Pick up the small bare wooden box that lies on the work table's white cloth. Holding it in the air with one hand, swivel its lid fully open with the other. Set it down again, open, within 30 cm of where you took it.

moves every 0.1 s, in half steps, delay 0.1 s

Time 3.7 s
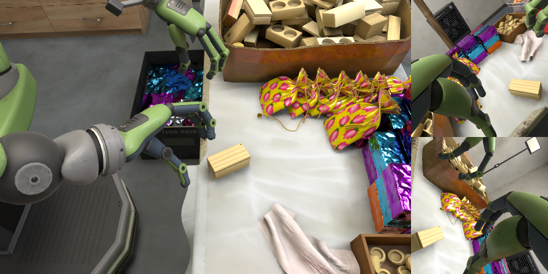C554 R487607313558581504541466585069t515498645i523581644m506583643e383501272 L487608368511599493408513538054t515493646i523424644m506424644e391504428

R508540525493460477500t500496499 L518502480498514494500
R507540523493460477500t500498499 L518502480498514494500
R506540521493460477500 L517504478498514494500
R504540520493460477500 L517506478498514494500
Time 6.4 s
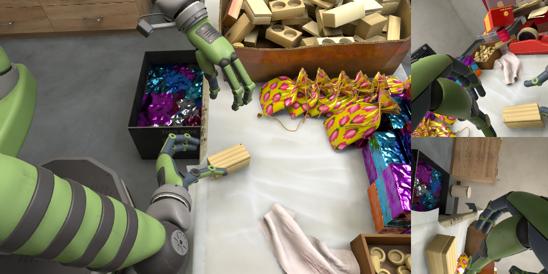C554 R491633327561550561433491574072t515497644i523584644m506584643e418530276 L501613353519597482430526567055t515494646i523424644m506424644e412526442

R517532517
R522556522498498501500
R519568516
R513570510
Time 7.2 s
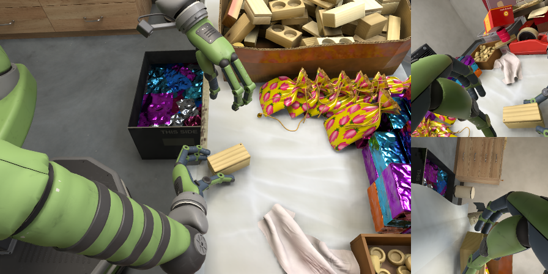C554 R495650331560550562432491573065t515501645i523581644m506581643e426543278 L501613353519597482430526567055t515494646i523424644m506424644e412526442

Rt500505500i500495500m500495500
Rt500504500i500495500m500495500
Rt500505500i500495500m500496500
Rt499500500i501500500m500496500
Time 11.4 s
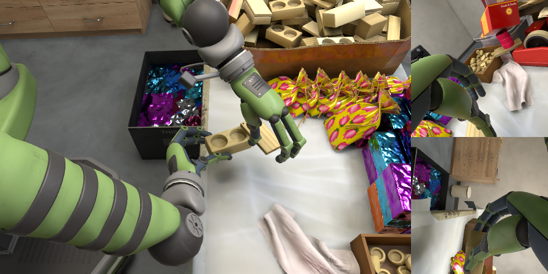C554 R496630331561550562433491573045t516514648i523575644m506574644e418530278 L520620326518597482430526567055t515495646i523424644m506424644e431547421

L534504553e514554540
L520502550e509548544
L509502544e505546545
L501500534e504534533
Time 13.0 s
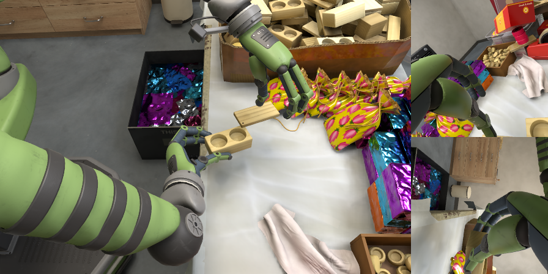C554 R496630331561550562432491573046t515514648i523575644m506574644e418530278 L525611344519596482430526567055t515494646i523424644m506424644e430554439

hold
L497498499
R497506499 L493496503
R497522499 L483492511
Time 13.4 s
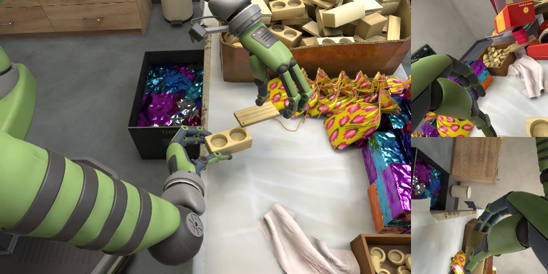C554 R496630331561550562432491573046t515514648i523575644m506574644e418530278 L525611344519597482430526567055t515494646i523424644m506424644e430554439

R497542499501500497500 L465486527
R498560501503500497500 L447480540
R498568501e534554504 L434476550
R498566501504500499500e532554504 L428474552
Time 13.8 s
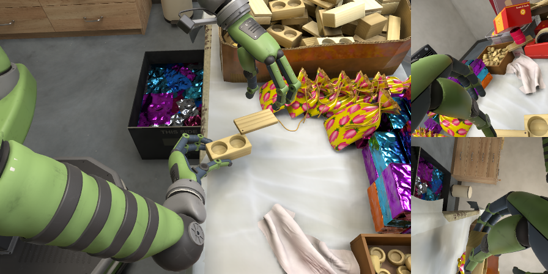C554 R496638331561549562432491573046t515514648i523575644m506574644e421535277 L519609349519596482430526567055t515494646i523424644m506424644e426550444

R497556499 L430476552501502502500
R497548499 L435476547
R498536501 L445480541
R500524500 L458484530
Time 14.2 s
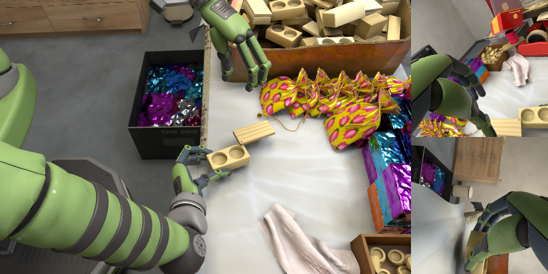C554 R496648331561548563432491573046t515514648i523575644m506574644e426543278 L507605358519597482431526567055t515494646i523424644m506424644e417542454

R499512498 L474492517
Rt503521500 L488496507
hold
hold
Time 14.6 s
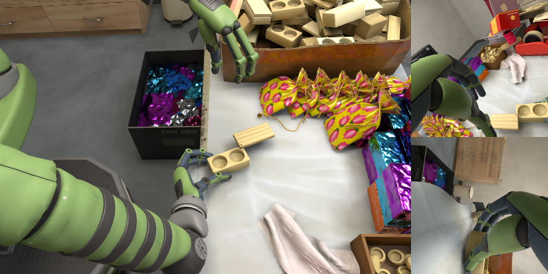C554 R496651331561548563432491573046t516513647i523575644m506574644e427546278 L503603362519597482431526567055t515494646i523424644m506424644e412539458

hold
Rt501515500i499486497m499492497
Rt500505500i500495499m500497499
Rt500499500i500501500m500501500
Ri500501500
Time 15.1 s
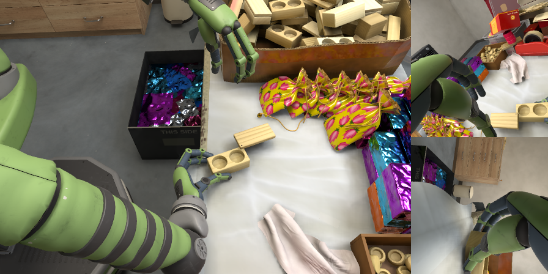C554 R496651331561548563432491573048t516512647i523575644m506574644e427546278 L503603362518597482431526567055t515494646i523424644m506424644e412539459

Rt500499501i500501500m500502500
Rt500499500i500502500m500502500
Rt500494499i500504499m500505499
Rt499492498m500503499
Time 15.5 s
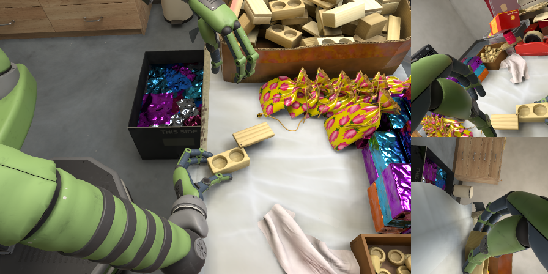C554 R496651331561548563432491573052t516510648i523578645m506577645e427546278 L503603362518597482431526567055t515494646i523424644m506424644e412539459

Ri500501499
R498498501502500499500t499497499i500498500
R498496501t499496499i500502500m500503500
R496482500t500494499i500504500m500505500
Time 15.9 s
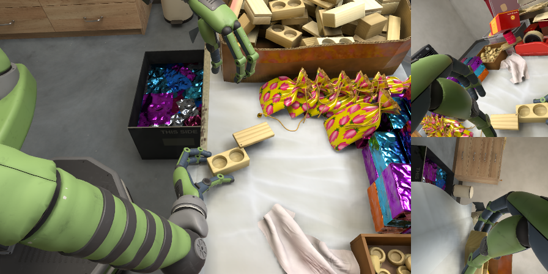C554 R496651331561548563432491573062t516503646i523581643m506580644e427546278 L503603362518597482431526567055t515494646i523424644m506424644e412539459

R492464497t500495499
R488432492
R483408485
R478392466
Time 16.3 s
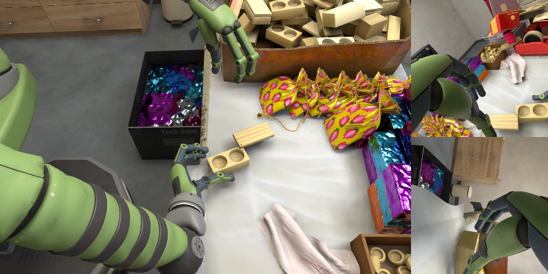C554 R495647331561547563432491573071t515498645i523584643m506584644e425541277 L503603362518597482431526567055t515494646i523424644m506424644e412539459

R476394449
R476414441
R481440447
R489468466
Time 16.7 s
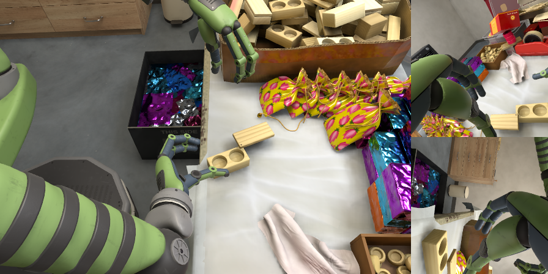C554 R491627323562548563432491573072t515498645i523584643m506584644e415528273 L503603362518597482431526567055t515494646i523424644m506424644e412539459

R493486483
hold
hold
hold
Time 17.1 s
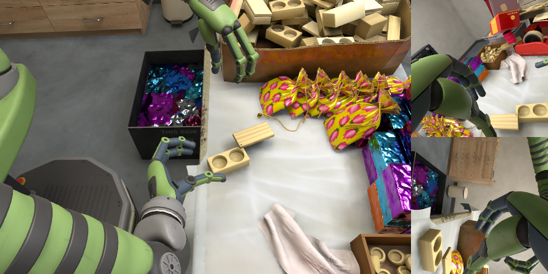C554 R490623319561548563432490573072t515498645i523584643m506584644e413525271 L503603362518597482431526567055t515494646i523424644m506424644e412539459

hold
hold
hold
hold
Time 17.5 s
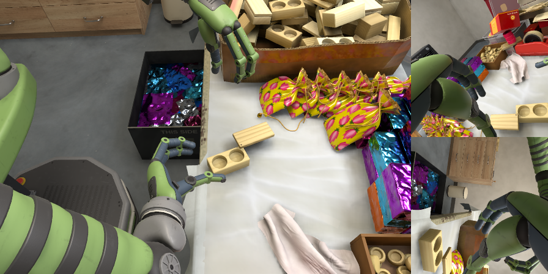C554 R490623319561547563432490573072t515498645i523584643m506584644e413525271 L503603362518597482431526567055t515494646i523424644m506424644e412539459

hold
hold
hold
hold
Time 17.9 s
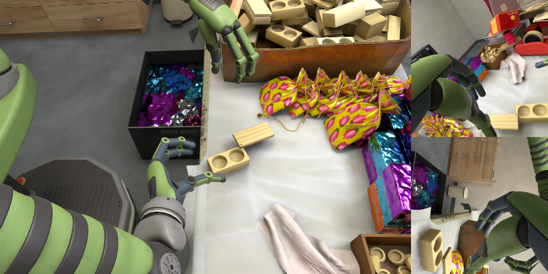C554 R490623319561547563432490573072t515498645i523584643m506584644e413525271 L503603362518597482431526567055t515494646i523424644m506424644e412539459

done
